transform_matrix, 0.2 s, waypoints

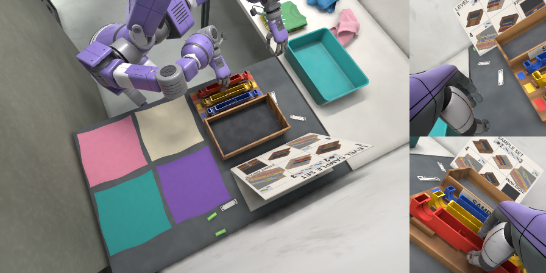R 471 131 51, 16 -7 -98, 91 -38 18, 9, tips 17 31 124, 16 64 125, 6 45 63, -10 43 55. L 569 363 133, 8 -3 -100, -95 31 -8, 30, tips 15 -24 124, 21 -70 125, 5 -69 126, -12 -69 122. Base. Camera 717 -390 933, -16 27 -95, 79 61 4
right matrix: 0.382 0.910 0.163 0.471 0.924 -0.376 -0.068 0.131 0.000 0.177 -0.984 0.051; gripper: 0.009; thumb: 0.017 0.031 0.124; index: 0.016 0.064 0.125; middle: 0.006 0.045 0.063; ring: -0.010 0.043 0.055
left matrix: -0.316 -0.946 0.079 0.569 -0.949 0.314 -0.029 0.363 0.003 -0.084 -0.996 0.133; gripper: 0.030; thumb: 0.015 -0.024 0.124; index: 0.021 -0.070 0.125; middle: 0.005 -0.069 0.126; ring: -0.012 -0.069 0.122
base: 0.000 0.000 0.000

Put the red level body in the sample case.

right matrix: 0.379 0.911 0.163 0.471 0.925 -0.373 -0.068 0.131 -0.001 0.177 -0.984 0.048; gripper: 0.000; thumb: 0.015 0.053 0.116; index: 0.019 0.042 0.117
left matrix: -0.316 -0.946 0.079 0.569 -0.949 0.314 -0.029 0.363 0.003 -0.084 -0.996 0.132
